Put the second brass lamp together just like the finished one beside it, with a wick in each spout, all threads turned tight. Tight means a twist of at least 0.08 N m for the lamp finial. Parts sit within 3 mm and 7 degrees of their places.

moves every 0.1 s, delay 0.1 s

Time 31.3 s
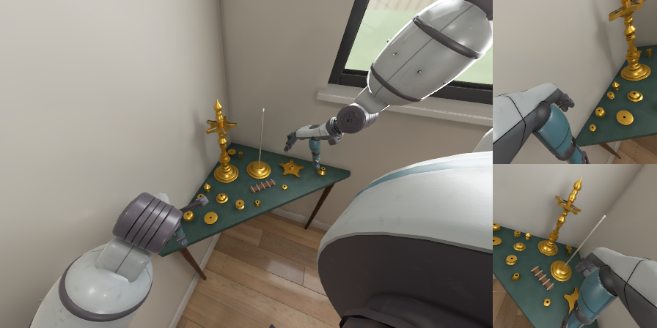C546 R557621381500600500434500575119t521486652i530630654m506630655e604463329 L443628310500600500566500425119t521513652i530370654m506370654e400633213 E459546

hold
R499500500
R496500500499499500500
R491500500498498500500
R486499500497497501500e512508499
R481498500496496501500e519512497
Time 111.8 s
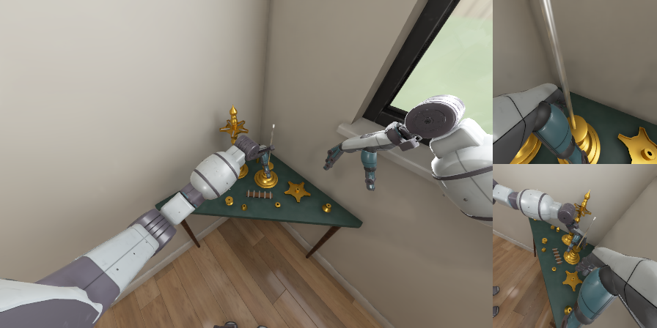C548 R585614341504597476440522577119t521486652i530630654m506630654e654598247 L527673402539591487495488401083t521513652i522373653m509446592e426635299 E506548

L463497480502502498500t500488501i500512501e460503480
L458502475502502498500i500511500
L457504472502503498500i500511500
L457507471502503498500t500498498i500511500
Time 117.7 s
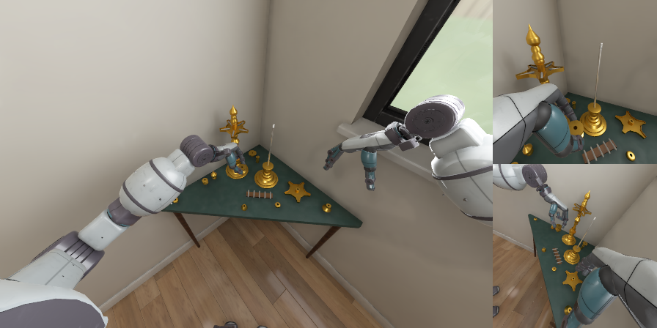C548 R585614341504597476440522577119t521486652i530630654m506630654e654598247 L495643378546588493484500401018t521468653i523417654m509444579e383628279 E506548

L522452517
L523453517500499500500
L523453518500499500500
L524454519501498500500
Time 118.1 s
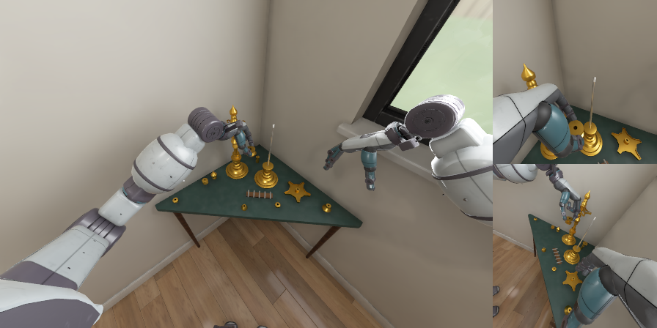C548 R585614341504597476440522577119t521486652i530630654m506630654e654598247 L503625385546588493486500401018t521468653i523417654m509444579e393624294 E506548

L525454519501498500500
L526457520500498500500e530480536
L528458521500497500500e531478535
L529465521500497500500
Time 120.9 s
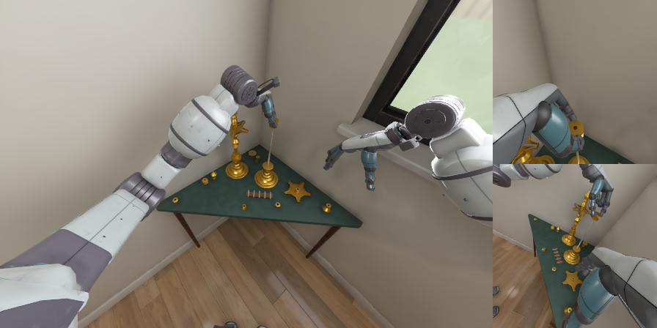C548 R585614341504597476440522577119t521486652i530630654m506630654e654598247 L527602402547588497493501400018t521468653i523417654m509444579e419613319 E506548

L500522500
L500533500
L500542500e494516485
L500545500e494517483
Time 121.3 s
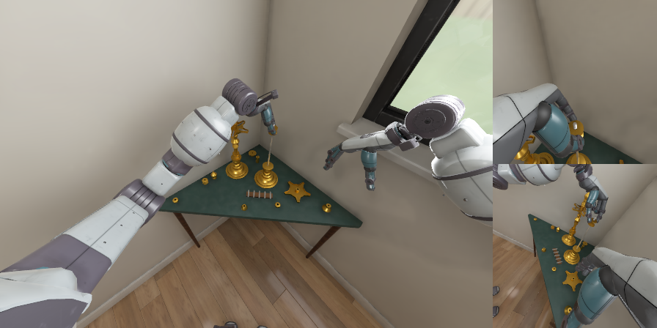C548 R585614341504597476440522577119t521486652i530630654m506630654e654598247 L527613402547588497493500400018t521468653i523417654m509444579e418617315 E506548

L500546500e496517482
L500546500e498516482
L500546500e498516483
L500547500e499515484
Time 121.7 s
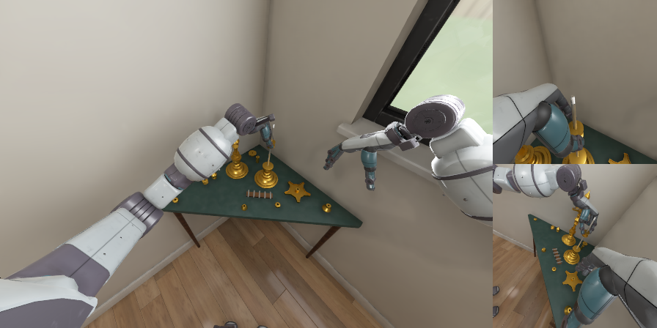C548 R585614341504597476440522577119t521486652i530630654m506630654e654598247 L527633402547588497493500400018t521469653i523417654m509444579e417624308 E506548

L500547500e500515484
L500546501e501513485
L500544500500499500500e502512486
L500537500e502510488
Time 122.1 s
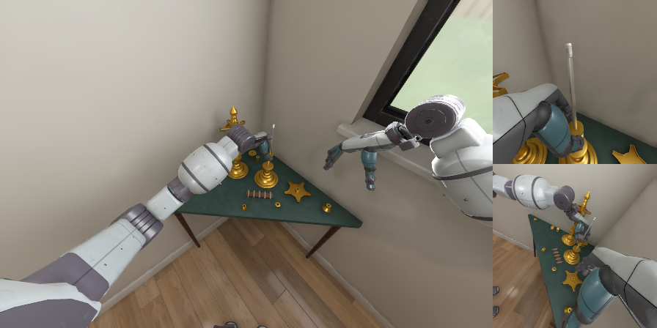C548 R585613341504597476440522577119t521486652i530630654m506630654e654598247 L527653402547588497493500400018t521469653i523417654m509444579e417630301 E506548

L500529500
L500519500
L501511500t501487497i502512497
Lt500498500i500502500
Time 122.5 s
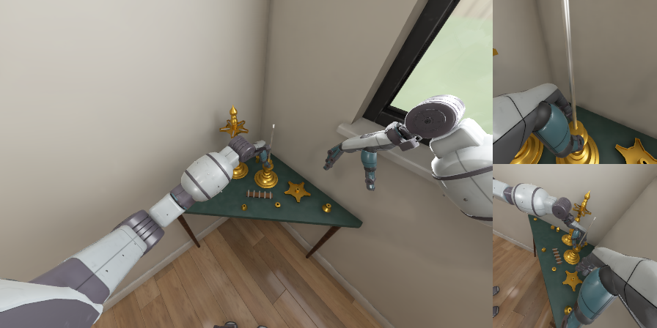C548 R585614341504597476440522577119t521486652i530630654m506630654e654598247 L527664402547588497494500400018t521469653i523417654m509444579e418634298 E506548

L500501500t500501500i500499500
hold
Lt500501500i500499500
hold
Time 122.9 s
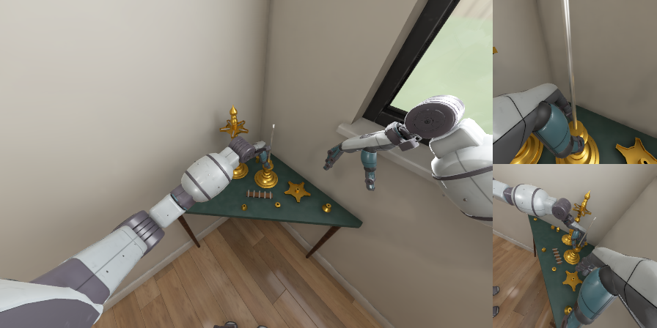C548 R585614341504597476440522577119t521486652i530630654m506630654e654598247 L527665402547588497494500400021t521471653i523415654m509444579e418634297 E506548

Lt500504500i499496500
Lt500508500i499492500m500501506
Lt500507500m500500507
Lt500503500m500500507
Li500499500m500500507
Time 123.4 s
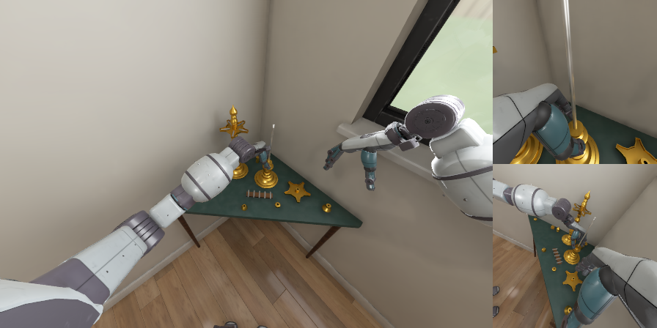C548 R585614341504597476440522577119t521486652i530630654m506630654e654598247 L527665402547588497494500400031t521477653i522408655m509445583e418634297 E506548

Lm500501506
Lm500501506
hold
hold
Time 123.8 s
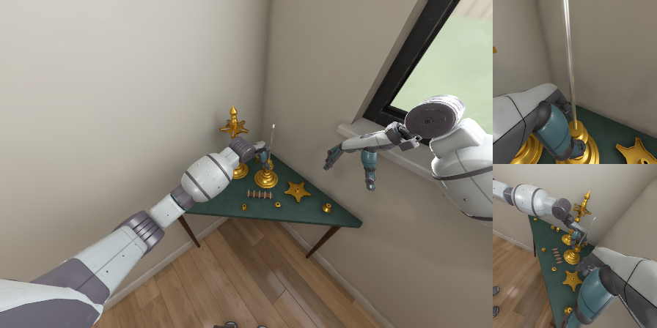C548 R585614341504597476440522577119t521486652i530630654m506630654e654598247 L527665402547588497494500400031t521478653i522407655m509445591e418634297 E506548

hold
Ri498500500m500484500
Ri495500500m500453488
Ri493500499m502432461
Ri494500499m503444442
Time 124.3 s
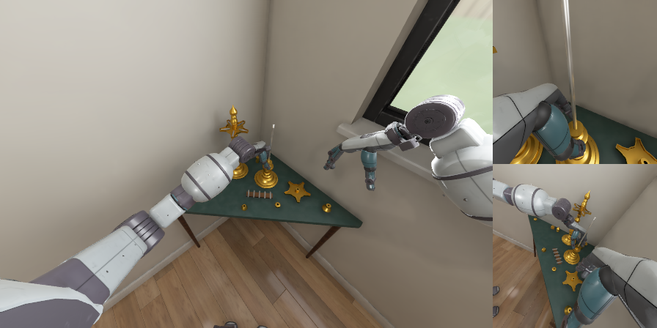C548 R585614341504597476440522577113t521486652i528629653m506611653e654598247 L527665402547588497494500400031t521478653i522407655m509446593e418634297 E506548

Rm503472452
hold
hold
hold
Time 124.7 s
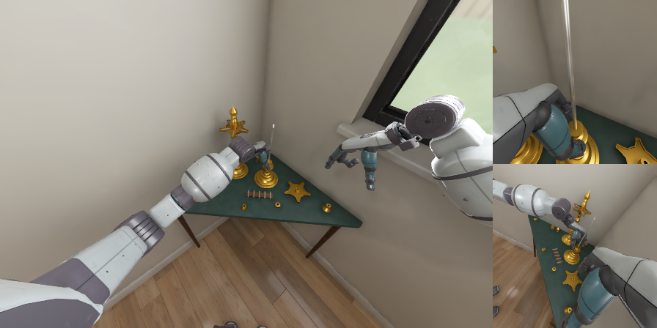C548 R585614341504597476440522577086t521486652i522629653m508555595e654598247 L527665402547588497494500400031t521478653i522407655m509446593e418634297 E506548

hold
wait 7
R494504504500502501500t500503501i500489502 L492494499
R488508508500503501500t500506501i500486502 L483488496500499500500
R485509511500505502500t500510501i500485501 L472483486500497500500
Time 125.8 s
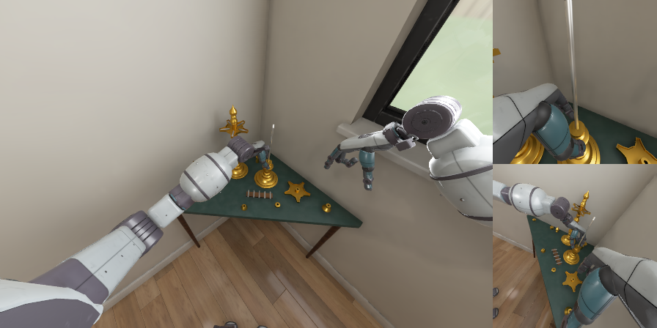C548 R583615342503597475441522578081t522488652i522623654m508555593e654598248 L525663402547588498494500400031t521478653i522407655m509446593e417634297 E506548

R485508513500506502500t500511500i500488500 L465480475500495500500
R485509513500506502500t499511500i499489500 L462479467500494500500
R485508514501507501500t500510500i500489500 L462479464499494500500e461499475
R486507515501507501500t500510500i500489500 L461480464499495501500
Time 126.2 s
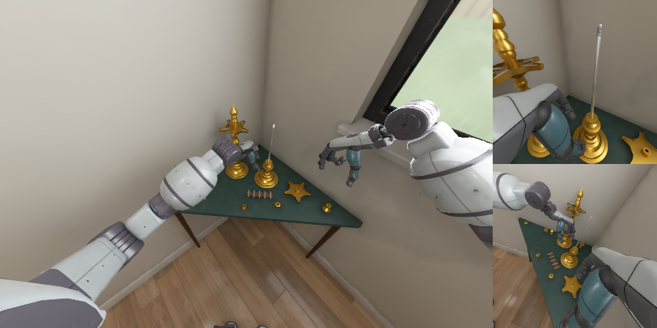C548 R576619348498597475448520583059t521501653i521607654m508555593e649603252 L510655391547588502502501400031t521477653i522407655m509446593e404635289 E506548

R486507517501507502500t500511500i500489500 L460480466499495501500
R487507518501507502500t500512500i500489500 L459480469499496500500
R487506517501507502500t500511500i501489500 L457480471
R487505517501507502500t500511500i501490500 L455480474499501501500
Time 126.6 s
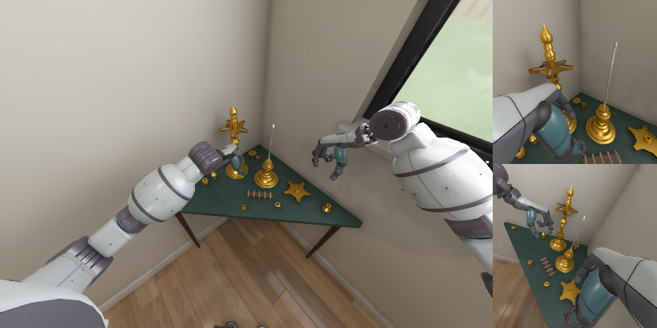C548 R571621354493597476455519587042t521513653i522595654m508555593e644608257 L495647378546589505509501400031t521477653i522407655m509446593e388633277 E506548

R487505517501507501500t500510500i500496500 L453480476499503501500e450470479
R488505518501507501500t500510500i500497500 L452479480499505501500e447462480
R488505518501507501500t500501500i499500500 L451479483499507501500
R487505518501506502500t501503499i501492499m500500498 L451480486499509500500
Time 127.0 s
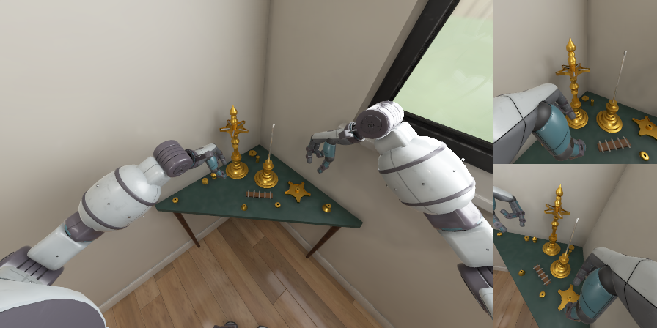C548 R565624363488597478466517592024t521526653i522587654m508555593e639612263 L473637367545589503504501400031t521477653i522407655m509446593e367621267 E506548

R488504518501506502500t500499500i500499500m500500499 L453481488499510500500
R488503518501507501500t500504500i500499500 L462484492499508500500
R489503519501507501500t500504501m500500501 L474489495499506500500
R489505519501506501500 L487495498499504500500
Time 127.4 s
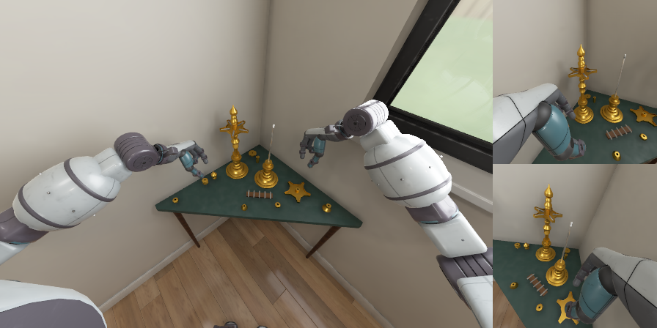C548 R559625371484597480474515595021t522528653i523584654m509555592e633615269 L455629362545589497492501400031t521477653i522407655m509446593e348601258 E506548

R489504519501506501500t500508499i501492499m500500499 L496499500
R489503519501506502500t500501500i500501501m500500501 L499500501
R489502519502506502500
R489503519502506501500m500500501
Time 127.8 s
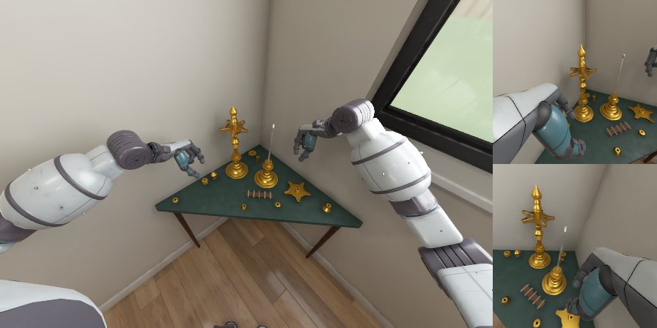C548 R554627379479596482483514597015t522533653i523582655m509554593e626617274 L453629361544589495490500401031t521477653i522407655m509446593e345596256 E506548

R489503519501505501500i500501500
R489503519501505501500
R489503519501505501500
R489504519502505501500
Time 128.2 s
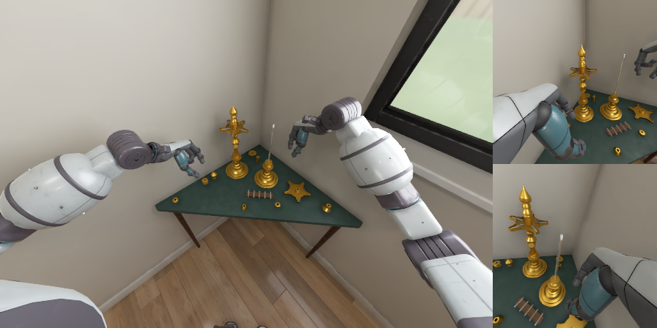C548 R549628388476596485490513599018t522531653i523584655m509555593e620619279 L453628361544589495490500401031t521477653i522407655m509446593e345596256 E506548

R489503519502505502500
R489503519502505502500
R489503519502504501500
R490505519501504501500
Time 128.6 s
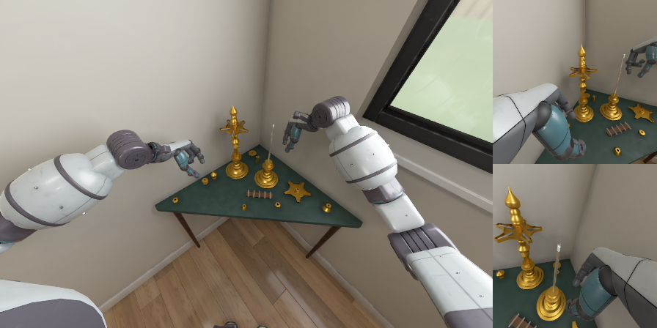C548 R544629396473596489497511599018t522531653i523584655m509555593e614620284 L453628361544589495490500401031t521477653i522407655m509446593e345596256 E506548

R490504520501504501500
R490504519502504501500
R490504519502504501500
R490505519502503501500
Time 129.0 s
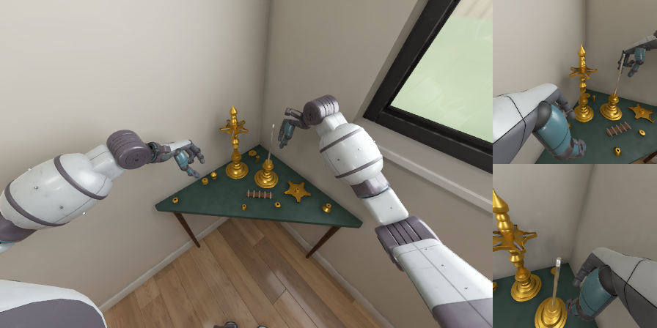C548 R539631405471595492502510600018t522531653i523584655m509555593e607620289 L453629361544589495490500401031t521477653i522407655m509446593e345596256 E506548

R490505519502502501500
R490507519501502501500
R489507519501502501500
R490507519502502501500
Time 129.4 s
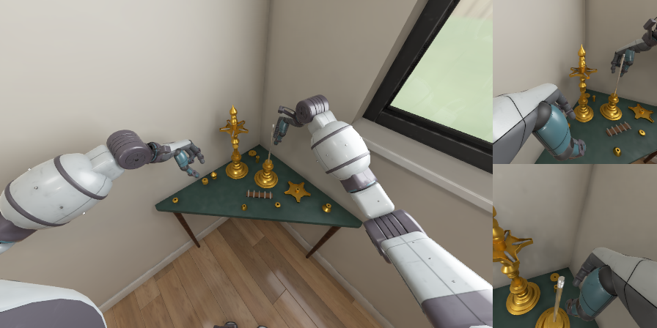C548 R535634413469595494506508599018t522531653i523584655m509555593e601620294 L453629361544589495490500401031t521477653i522407655m509446593e345596256 E506548

R490508519502502502500
R491509518502501502500
R491509518
R491510517502500501500
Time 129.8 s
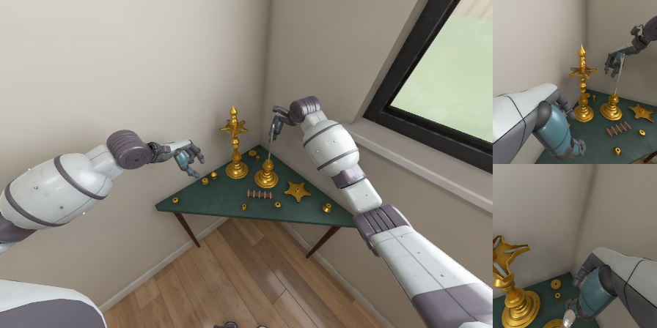C548 R530637421466594496507507600018t522531653i523584655m509555593e595620298 L453629361544589495490500401031t521477653i522407655m509446593e345596256 E506548

R491511517502500501500
R492514516502499501500
R492515515502498501500
R492516514502498502500
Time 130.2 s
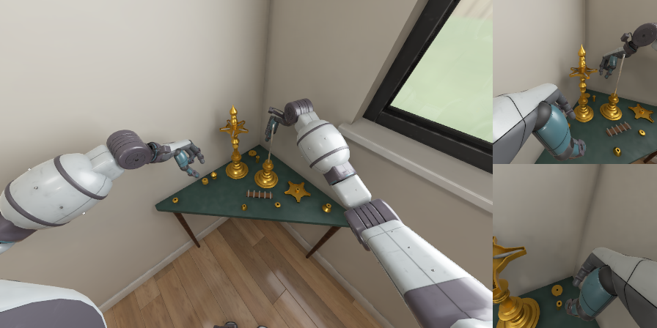C548 R527643429465594497505505600018t522531653i523584655m509555593e589619301 L453629361544589495490500401031t521477653i522407655m509446593e345596256 E506548

R492517513502498502500
R494518511501497501500
R494519510501497501500
R494520508502497501500
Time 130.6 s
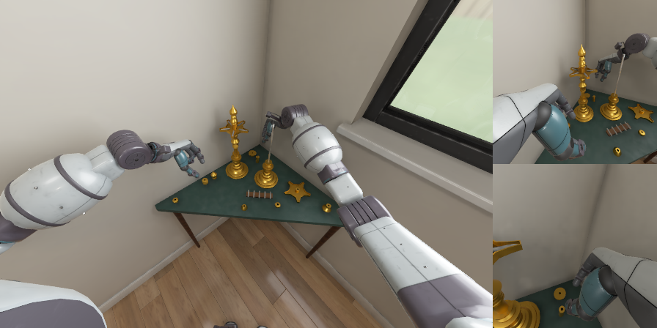C548 R523650434463593497501504600018t522531653i523584655m509555593e584619303 L453629361544589495490500401031t521477653i522407655m509446593e345596256 E506548

R495522506502497501500
R496522504501496501500
R497522504501496501500
R497523502501497501500
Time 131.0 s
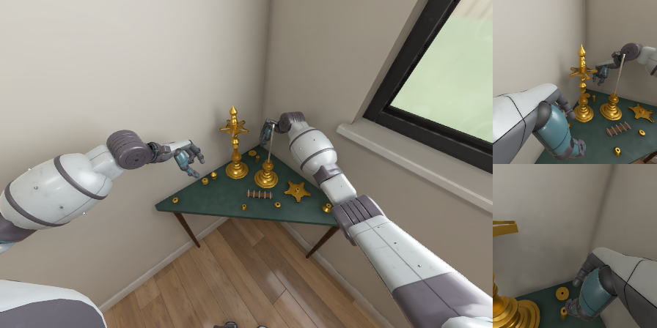C548 R521659437462592496495502600018t522531653i523584655m509555593e581619304 L453628361544589495490500401031t521477653i522407655m509446593e345596256 E506548

R497523500501497501500
R498522499501497501500
R498522499501498501500
R498523498501498501500
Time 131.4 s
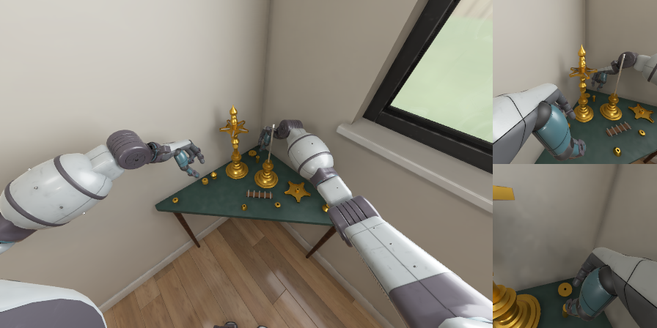C548 R520669437461592495491501600018t522531653i523584655m509555593e578620304 L453628361544589495490500401031t521477653i522407655m509446593e345596256 E506548

R498523497
R499521497500499501500
R499518497
R500510498501500501500
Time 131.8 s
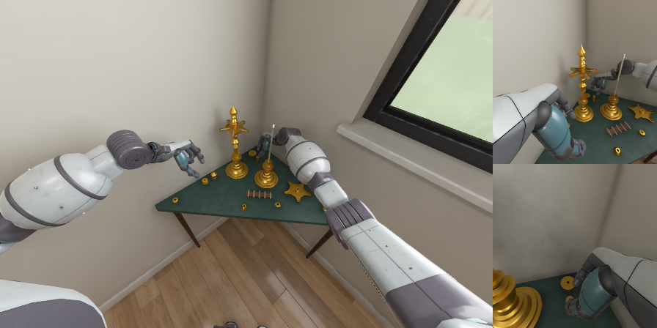C548 R519679436460591495488501599018t522531653i523584655m509555593e576622303 L453629361544589495490500401031t521477653i522407655m509446593e345596256 E506548

R500504499
hold
hold
hold
R499508501
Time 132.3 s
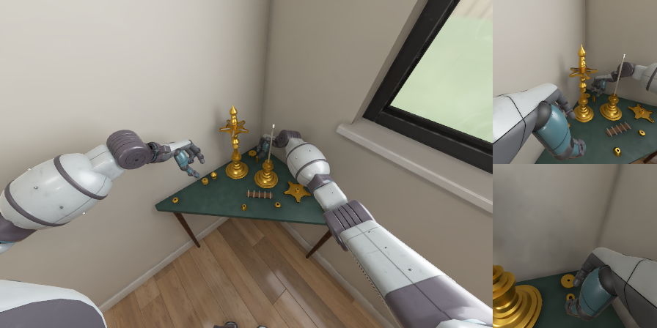C548 R519681435459591495488500599018t522531653i523584655m509555593e575623302 L453628361545589495490500401031t521477653i522407655m509446593e345596256 E506548

R498517501
R497523501
R497523501
R498519501
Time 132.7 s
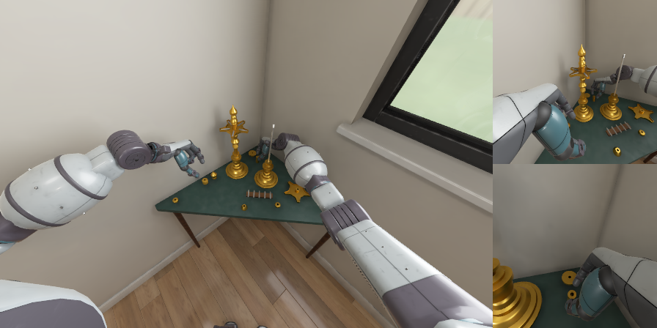C548 R518687436459591495488500599018t522531653i523584655m509555593e572623303 L453629361544589495490500401031t521477653i522407655m509446593e345596256 E506548

R498513500
hold
hold
hold
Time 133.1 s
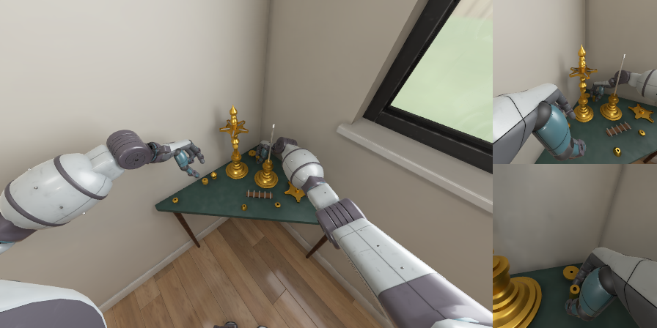C548 R518692436459591495488500599018t522531653i523584655m509555593e570623304 L453628361544589495490500401031t521477653i522407655m509446593e345596256 E506548

R500501500t500503500i500497500
Rt500506500i501494500
Rt500506500
Rt500505500i501494500
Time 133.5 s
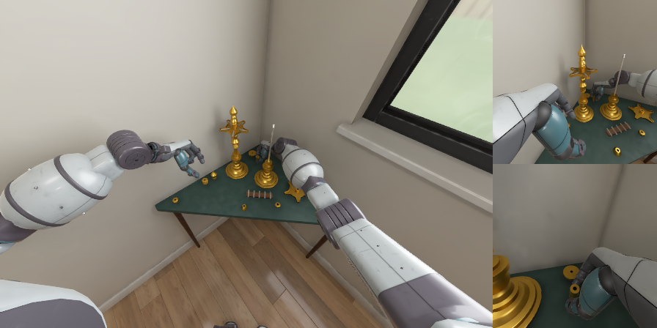C548 R518693436459591495489500599012t522535654i524580655m509554593e570623304 L453629361545589495490500401031t521477653i522407655m509446593e345596256 E506548

Rt499505500i500494500
Rt499505500i500494500
Rt500502499i500498499
Rt501511497i501490497m500500498
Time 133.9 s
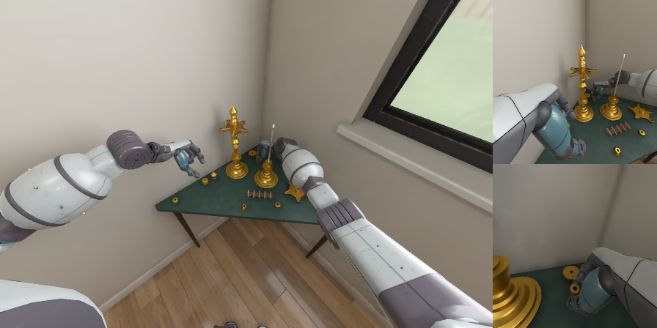C548 R518693436459591496489500599007t521538654i524576656m509554593e570623304 L453628361545589495490500401031t521477653i522407655m509446593e345596256 E506548

Rt502520493i503481493m500499496
Rt503526491i505475490
Rm500500496
Rt503525491i504474490m500500496
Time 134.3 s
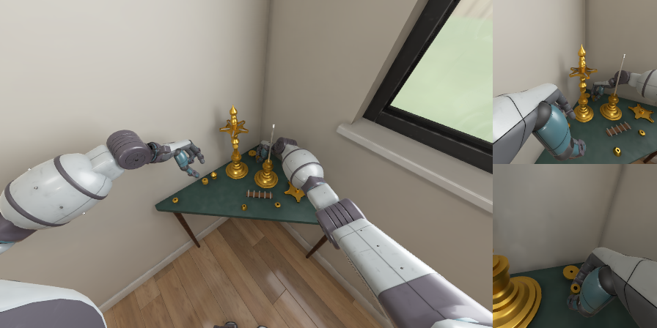C548 R518693436459591495489500599004t521540653i525574655m509554590e570623303 L453629361545589495490500401031t521477653i522407655m509446593e345596256 E506548

Ri502475490m500500496
Rt505525491m500500496
hold
Rm500500496
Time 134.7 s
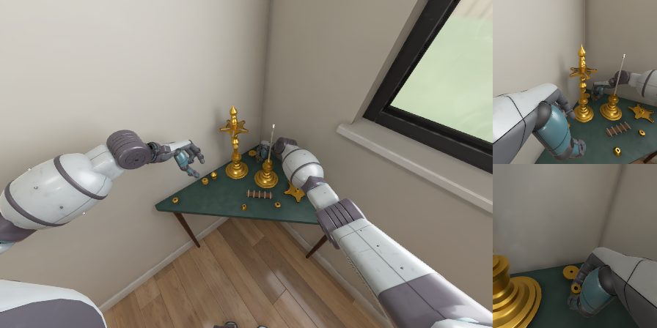C548 R518693436459591496489500599003t520541653i525574655m509554585e570623304 L453628361545589495490500401031t521477653i522407655m509446593e345596256 E506548

hold
R500499500t506524492m500500496
hold
hold
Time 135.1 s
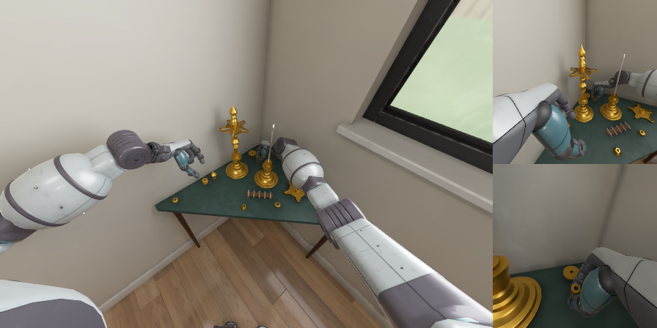C548 R518692436459591496489500599003t520541653i525574655m509554580e570623304 L453628361545589495490500401031t521477653i522407655m509446593e345596256 E506548

Rm500502499
hold
hold
R500495501
R502488502500501500500e507496502
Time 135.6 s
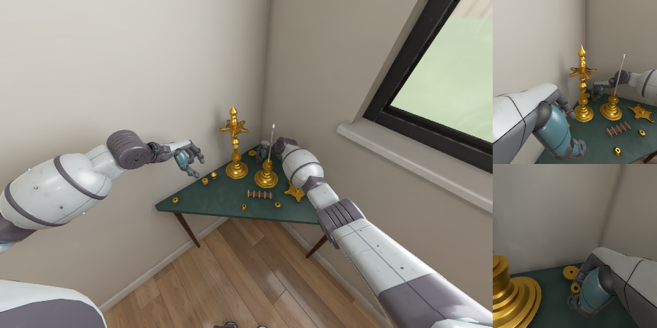C548 R518692436459591495489500599004t521541653i525574655m509556579e570623304 L453629361545589495490500401031t521477653i522407655m509446593e345596256 E506548

R504478505500502500500e511495502
R506468506500502500500
R507461504499504500500
R508453504500506500500
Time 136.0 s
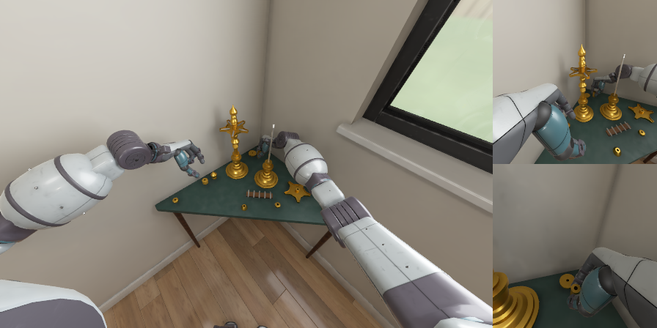C548 R520682438459591497492500600004t521541653i525574655m509556579e573621304 L453629361545589495490500401031t521477653i522407655m509446593e345596256 E506548

R508453502500506500500
R508457499499506500500
R505460498499506500500t506525491
R505462497500506500500
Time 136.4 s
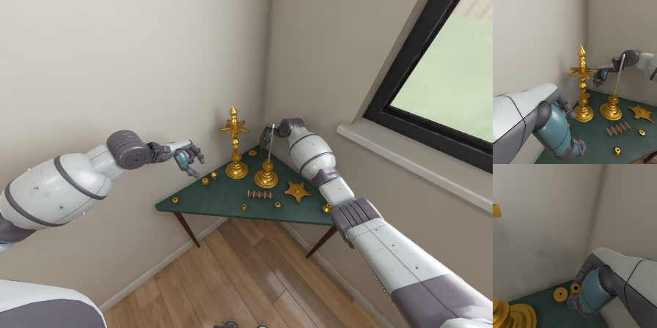C548 R523662439459591501501500600004t521541653i525574655m509556579e580621303 L453629361545589495490500401031t521477653i522407655m509446593e345596256 E506548

R505463495500506500500
R505462494500506500500
R504459492500506500500
R504457489499506500500e511495500
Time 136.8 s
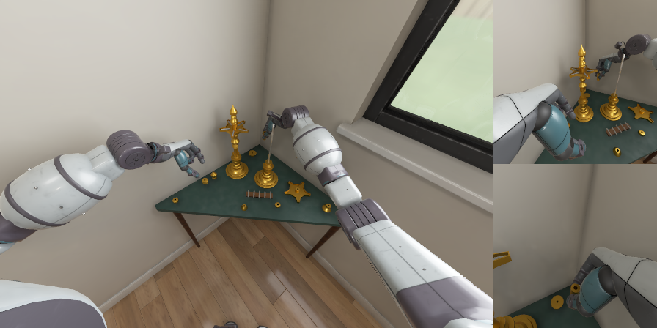C548 R525645437459591505511499599005t523540653i525574655m509556579e584620302 L453629361545589495490500401031t521477653i522407655m509446593e345596256 E506548

R504454486499507500500e512494500
R504451483500506500500
R503451479499505500500
R502452477499503500500
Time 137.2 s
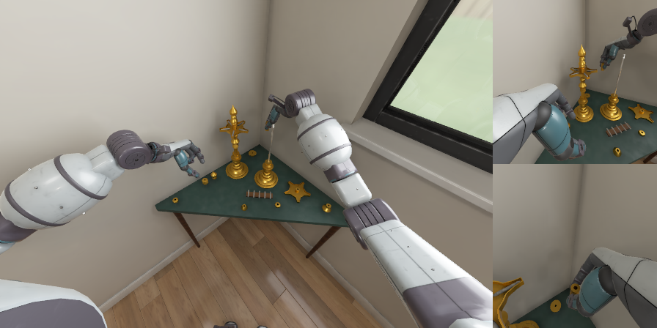C548 R527625430460591509521499598005t523540653i525574655m509556579e588619302 L453629361545589495490500401031t521477653i522407655m509446593e345596256 E506548

R501454474
R501456471
R502459469499496500500
R502462468499493500500
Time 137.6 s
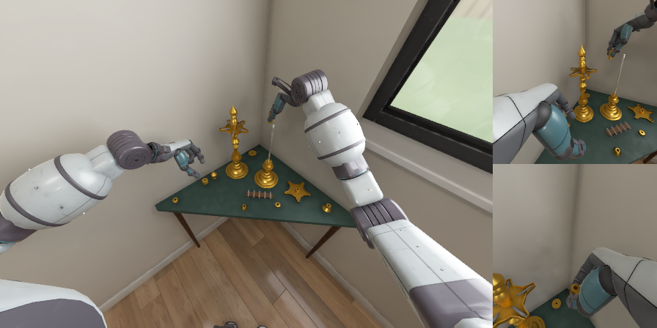C548 R528606418460591510523499597005t523540653i525574655m509556579e593617301 L453629361545589495490500401031t521477653i522407655m509446593e345596256 E506548

R502469468499492500500e517492498
R503477470499492500500
R502491478499493500500
R502502487
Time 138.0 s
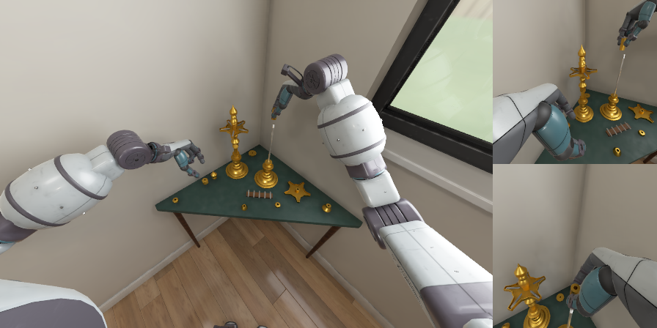C548 R529594405459591506513499599005t523540653i525574655m509556579e599615300 L453629361545589495490500401031t521477653i522407655m509446593e345596256 E506548

R500505495499498500500
hold
R499500500499499500500
hold
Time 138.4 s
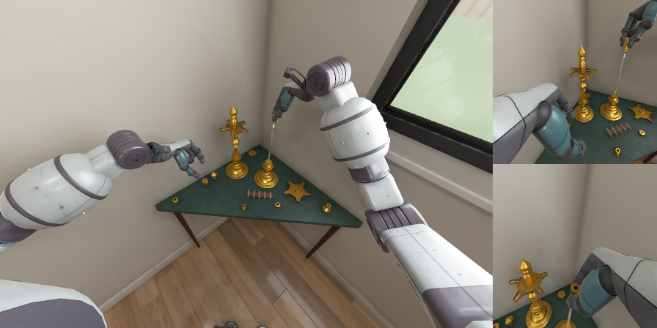C548 R529595403459591504510500599005t523540653i525574655m509556579e601616298 L453629361545589495490500401031t521477653i522407655m509446593e345596256 E506548

hold
R501500500
hold
hold
hold
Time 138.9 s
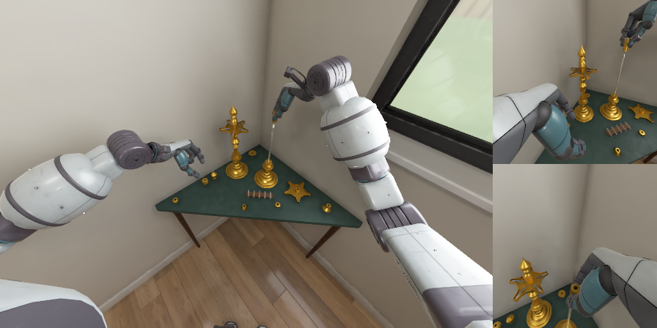C548 R529595403459591504510500600005t523540653i525574655m509556579e601615298 L453629361545589495490500401031t521477653i522407655m509446593e345596256 E506548

R499502499502500500500
R498504498503500499500
R499505498
R500505499
R500506500
